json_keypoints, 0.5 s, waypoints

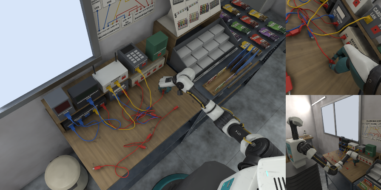R 545 -410 849, 1 -1 -100, 93 37 1, 1, tips 16 34 124, 16 56 125, 7 45 62, -10 43 56, -22 42 51. Base. Camera 296 249 1967, 26 -43 -86, -81 -58 5
{"arm": {"points": [543.9, -408.5, 969.1, 535.5, -414.2, 849.0, 555.2, -406.4, 849.1], "thumb": [15.7, 34.4, 124.2], "index": [16.3, 56.1, 125.5], "middle": [6.6, 45.0, 62.3], "ring": [-10.1, 43.2, 55.9], "little": [-21.9, 41.5, 51.2]}, "base": [0.0, 0.0, 0.000]}

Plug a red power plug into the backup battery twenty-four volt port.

{"arm": {"points": [544.4, -408.6, 967.4, 531.9, -415.6, 847.4, 559.1, -404.9, 847.4], "thumb": [15.6, 27.1, 124.0], "index": [15.5, 63.9, 125.2], "middle": [6.5, 44.4, 62.9], "ring": [-10.2, 42.8, 56.8], "little": [-21.4, 41.1, 51.6]}, "base": [0.0, -0.2, 0.000]}
